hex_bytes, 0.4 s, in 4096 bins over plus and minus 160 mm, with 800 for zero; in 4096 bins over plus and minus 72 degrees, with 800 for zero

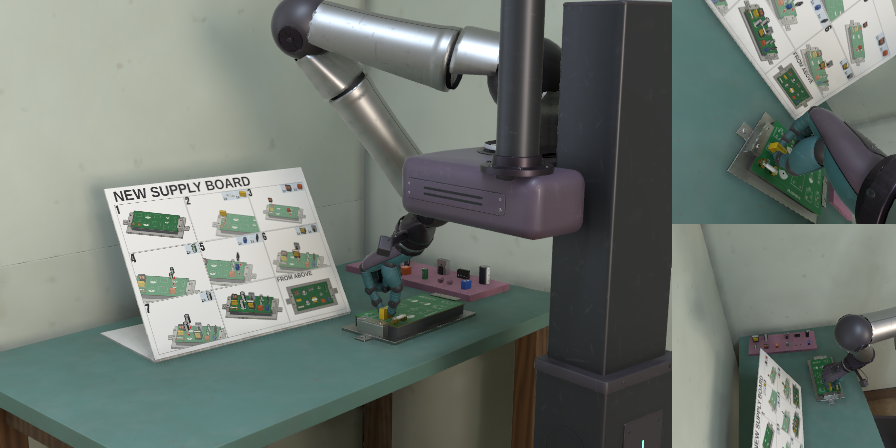R 88 465 1577, 13 97 18, -76 -2 65, 1, tips 16 35 124, 16 56 126, 7 44 68, -10 41 61, -22 40 55. Base. Camera 513, 0 20 98, 100 0 0

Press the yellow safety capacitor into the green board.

81F803869800800800FF18489C66FA8656556E28018007D97F48177DE80A80D7E8800800800
